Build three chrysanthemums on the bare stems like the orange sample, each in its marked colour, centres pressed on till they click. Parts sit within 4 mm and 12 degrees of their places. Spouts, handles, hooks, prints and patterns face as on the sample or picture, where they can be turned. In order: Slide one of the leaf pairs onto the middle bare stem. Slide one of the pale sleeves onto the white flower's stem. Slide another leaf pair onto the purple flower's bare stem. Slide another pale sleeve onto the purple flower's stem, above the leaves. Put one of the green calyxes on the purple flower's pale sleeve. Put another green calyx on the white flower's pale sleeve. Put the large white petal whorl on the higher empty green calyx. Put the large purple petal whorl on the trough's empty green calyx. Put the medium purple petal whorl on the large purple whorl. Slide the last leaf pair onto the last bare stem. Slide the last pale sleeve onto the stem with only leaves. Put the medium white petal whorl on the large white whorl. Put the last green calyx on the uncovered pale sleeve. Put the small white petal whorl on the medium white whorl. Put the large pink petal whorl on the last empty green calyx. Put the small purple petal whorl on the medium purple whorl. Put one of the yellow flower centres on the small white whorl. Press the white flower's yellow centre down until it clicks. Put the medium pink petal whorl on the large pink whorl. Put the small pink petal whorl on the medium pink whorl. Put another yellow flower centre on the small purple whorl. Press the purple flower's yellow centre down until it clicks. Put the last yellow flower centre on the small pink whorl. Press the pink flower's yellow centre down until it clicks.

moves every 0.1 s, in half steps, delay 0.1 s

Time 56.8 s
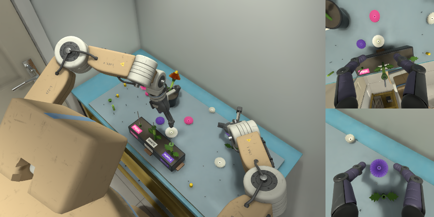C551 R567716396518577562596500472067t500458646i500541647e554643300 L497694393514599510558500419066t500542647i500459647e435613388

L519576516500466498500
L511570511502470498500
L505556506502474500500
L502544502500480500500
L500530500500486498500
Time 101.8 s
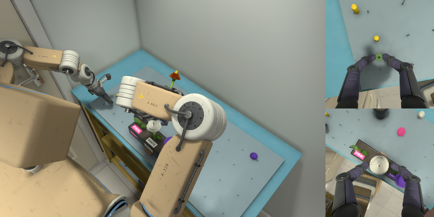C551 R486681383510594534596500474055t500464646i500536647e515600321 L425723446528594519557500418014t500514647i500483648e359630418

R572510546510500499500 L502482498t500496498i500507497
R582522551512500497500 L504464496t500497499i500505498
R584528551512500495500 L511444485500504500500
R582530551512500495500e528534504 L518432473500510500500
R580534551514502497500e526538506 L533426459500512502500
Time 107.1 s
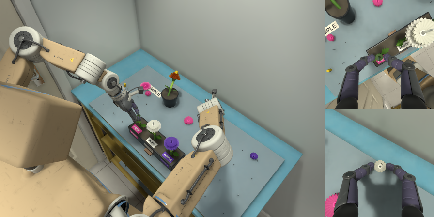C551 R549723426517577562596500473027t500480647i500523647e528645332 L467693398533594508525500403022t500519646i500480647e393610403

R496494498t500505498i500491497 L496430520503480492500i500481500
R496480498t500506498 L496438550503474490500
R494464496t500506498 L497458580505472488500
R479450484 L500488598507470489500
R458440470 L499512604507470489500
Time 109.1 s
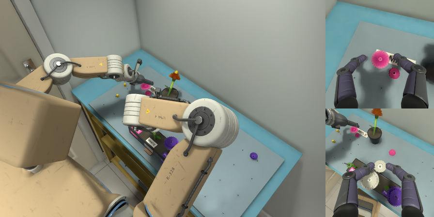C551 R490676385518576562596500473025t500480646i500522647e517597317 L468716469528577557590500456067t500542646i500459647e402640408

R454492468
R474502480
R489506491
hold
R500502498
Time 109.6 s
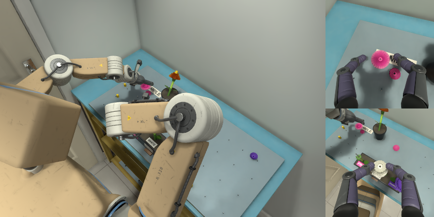C551 R484677381518577562596500472025t500480646i500522647e511594318 L468716469528577558590500456067t500542646i500459647e402640408

hold
R498498498
hold
hold
hold
R500498498
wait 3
R498504498 L498508498
R496510498 L498520498
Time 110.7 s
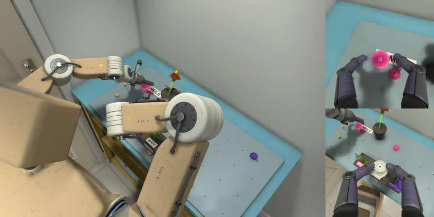C551 R484677381518577562596500473025t500480646i500522647e511594318 L468716469528577558590500456067t500542646i500459647e402641408

R498514498 L498526498
R498512498 L500522498
R498512498 L500516496
R498514496 L498510496
R498512496 L496504498
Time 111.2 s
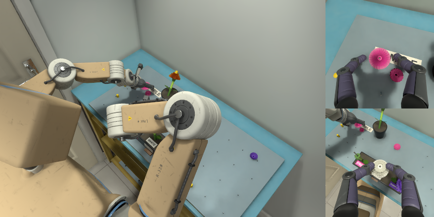C551 R484681381518577562596500472025t500480646i500522647e510596321 L468722469528577557590500456067t500542646i500459647e403644407

R498510498
hold
R500500498
hold
hold
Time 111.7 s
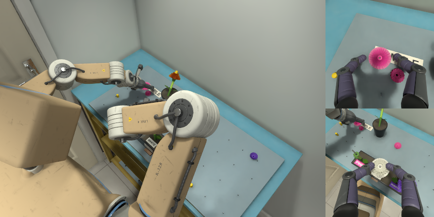C551 R484683381518577562596500473025t500480646i500522647e510597322 L468723469528577558590500456066t500542646i500459647e403645407

Rt500504499i500493498 L498496498500498498500t500495500i500505500
R498498498500498500500t500501500i500498500
Rt500499500i500501500 L498498496500498500500t500495500i500505500
R498496498t500497500i500503500 L498498496t500495500i500505500
R500482498t500495500i500505500 Lt500495500i500505500
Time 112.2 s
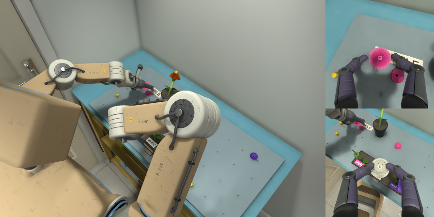C551 R484683381517577562596500473027t500478646i500523647e511597322 L468723469528577558590500457058t500537646i500462647e404645407

R504470496500502500500t500492500i500508500 Lt500494500i500505500
R525474494498512500500t500494500i500505500 Lt500498500i500501500
R547486490498522502500 L498494496t500497499i500506499
R567500489498530502500 L498482498t500495498i500510498
R577510486498536502500 L498466496
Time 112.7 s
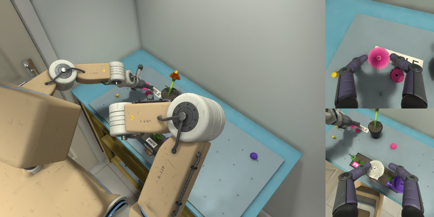C551 R491679380523578559593500464042t500471646i500529647e514596318 L468723469527577558590500457053t500533646i500464647e404644407

R580516484496538500500e512504497 L497448484500508500500t500493499
R577518486496536500500e502496494 L494434469500518500500e458450523
R577518486496536502500e506502497 L492428447500526500500
R577520486498536502500 L494430431500530500500t500494499i500509499
R579522486498538502500 L495436419500532500500
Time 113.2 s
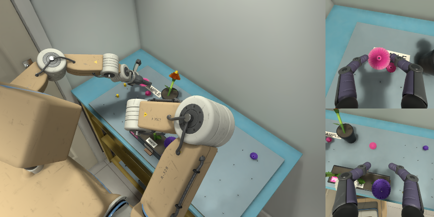C551 R512684377539580546576500435042t500470646i500529647e517597316 L468709461535576554584500445051t500533646i500465646e393631412

R581522487498538502500 L497440415498532500500
R579522488498536502500 L495444413498530500500
R577524488498536502500 L495448411498530500500
R579526486498536504500 L496450407500532500500
R579524486498536504500 L496450407500532502500
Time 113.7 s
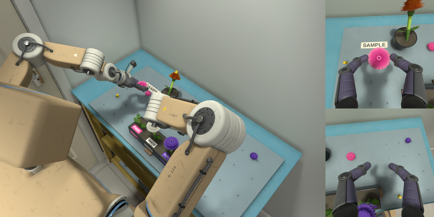C551 R533691374549582529551500414042t500470646i500529647e524604318 L467694439549576542566500425051t500533646i500465646e381619412

R579524486500536502500 L496454407500532502500
R579526488500538502500 L496456405498532500500
R579526488500536502500 L496460405498532500500
R579528488500536502500 L496460405498530502500
R577528488500536502500 L497468411498528502500
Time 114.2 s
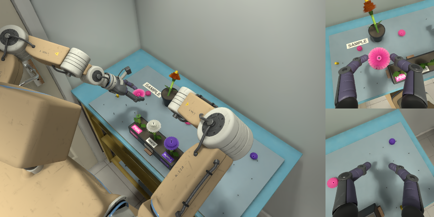C551 R552698371553584513524500403042t500470646i500529647e529611319 L467684418558576529545500411051t500533646i500465646e376612411

R577530488500536504500 L499476420498526500500e497480490
R579530488502536504500 L497488436500522500500
R577532488502536502500 L498498450500516500500
R569530490502532500500 L498506470498510500500
R559528493502528500500 L497508488
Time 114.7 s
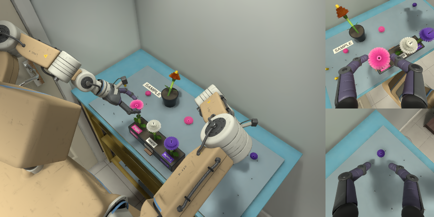C551 R575707367551586493488500401042t500470646i500529647e531625325 L467680399562576517525500403051t500533646i500465646e376608408

R543526493502522502500 L496506498
R529524494500518500500
R512518497500510500500e488550523
R502512498
R498506496
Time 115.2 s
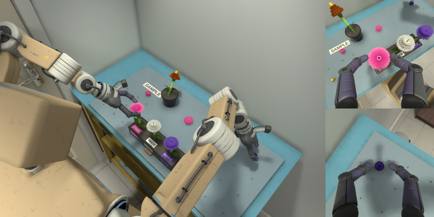C551 R584714366548587486472499404042t500470646i500529647e529636330 L467682398563577515524500403051t500533646i500465646e376609409

hold
hold
hold
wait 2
R495496494
hold
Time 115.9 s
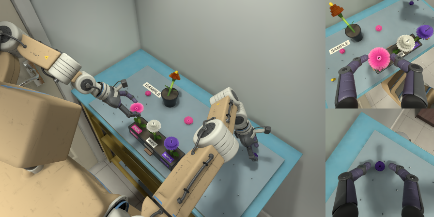C551 R584715366548587486473500404042t500470646i500529647e529636330 L467682398563577515524500403051t500533646i500465646e376609409

hold
hold
R496508496t500501500i500499500 L500504498
R496522496 L500510496
R496530496 L500512496
R496526496 L498512498
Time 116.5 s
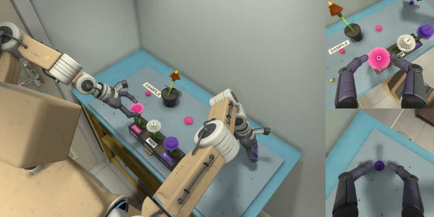C551 R583718366548587486473499404041t500471646i500529647e529639330 L467683398562577515524499403051t500533646i500465646e377610409

R496518496 L498514498
R496512496 L498520498
L498524498
L498526498
L498522498
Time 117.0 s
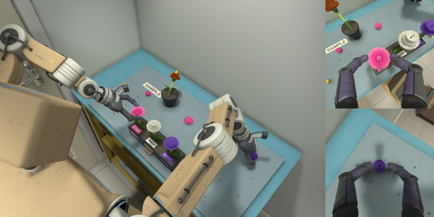C551 R583722366548587486473500404041t500471646i500529647e529641330 L467689398562577515524500403051t500533646i500465646e379613411

L498514498
L498506498
hold
hold
hold
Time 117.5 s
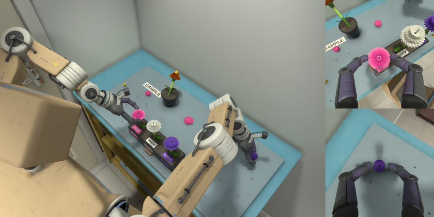C551 R583722366548587486473500404041t500471646i500529647e529641330 L467692398563577515524500403051t500533646i500465646e379615411

Rt500505500i500494500 Lt500497500i500504500
R496496496500498500500 L498496500502498500500t500499500i500501500
Rt500505500i500494500 Lt500502500i500498500
Rt500505500i500494500 L498494498500498500500t500504500i500496500
Rt500505500i500494500 L498482498t500510500i500491500
Rt500501499i500498499 L496466500500496500500i500493500
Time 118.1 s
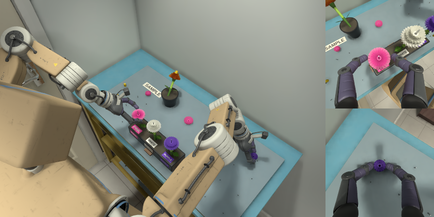C551 R583722366548587486473499404027t500478647i500522647e529640330 L467691398562577516525500403061t500538646i500460647e380614411

Rt500504498i500493497 L493452513500486502500i500497500
R498494496t500506498i500491497 L488446529500476504500t500501500
R498482496 L479458555498468504500
R492466495500498498500 L472478574498464504500
R470450496500488500500 L467500586498464506500e490498501
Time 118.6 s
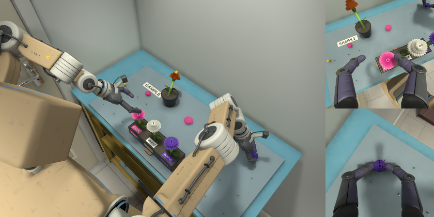C551 R583719366548587487474500403026t500478646i500521647e530638329 L463681409555578528546499411070t500543647i500457647e377607408

R446442496500478500500 L467512586498464506500
R420436493500470500500 L469520588498462504500
R406440492500466500500 L469526584498462504500
R400440494500464500500e501436468 L469530584498462504500
R400444494500466502500e486436481 L469534582498462504500
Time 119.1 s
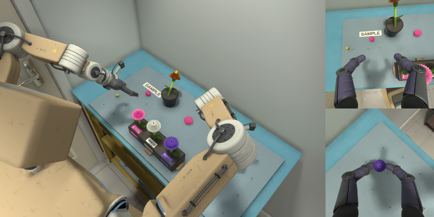C551 R564705365551586500500501400026t500479646i500521647e535620319 L455687432541582541572499430070t500543647i500457647e377610410

R396444496498466502500e471430486 L471538584498462504500
R396448494498466502500e465434491 L471538580498464504500
R396450494498464502500e459436491 L472540578498464504500
R396452494498464502500e453438490 L474540578498462502500
R394454493498464502500e452446492 L474546578496462502500
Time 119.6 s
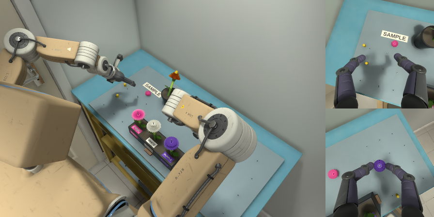C551 R541693365548586515528500404026t500479646i500521647e528605315 L448697452524584548589500455070t500543647i500457647e381616412

R394454493498466502500 L476546574496464502500
R392456495500464502500 L479546566498468502500
R394460495500464502500 L481542557498472500500
R400464494498468502500 L487538541500476500500
R410470495498472500500 L492532527500482500500e535548495
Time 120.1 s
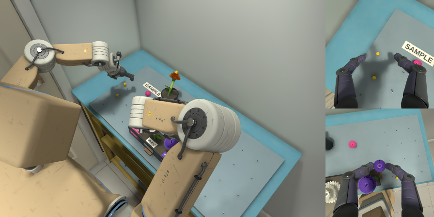C551 R514682364542586529557500418026t500479646i500521647e517593312 L442709470508587549599500483070t500543647i500457647e390628412

R428484496498476500500 L495524512500490500500e520538498
R444494497500482502500 L498516502
R468504497500490502500
R486508497
R496506498500498502500
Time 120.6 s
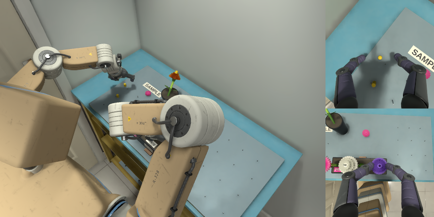C551 R500680364537586535569500428026t500479646i500521647e509590313 L441714472505587550599500489070t500543647i500457647e394635412

L498498498
R500498498
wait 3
R500498498 L498496496
R502500498 L498496494
hold
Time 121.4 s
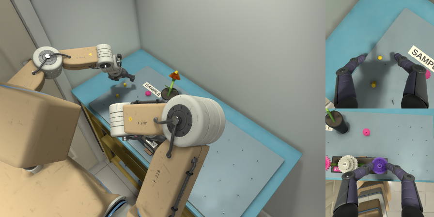C551 R500681364536587535569500428026t500479646i500521647e510590313 L441714472505587550599500489070t500543647i500457647e394635412

hold
hold
R500502498 Lt500489500i500512500
R500510498
R500512498 L500498496t500488500i500512500
R500512498 L500500496t500487500i500512500
